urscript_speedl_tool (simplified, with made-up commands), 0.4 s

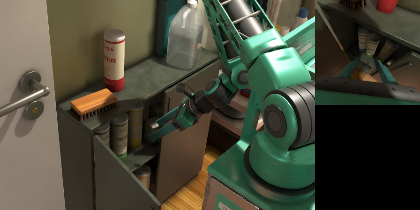R 62 986 1140, -63 75 21, 32 0 95, 73. Camera 1195, 4 61 79, 100 -7 0

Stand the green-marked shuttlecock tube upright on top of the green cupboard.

speedl(in_tool([-0.075, 0.024, 0.213, -0.11, 0.10, 0.12]), a=5)
rq_move(109)
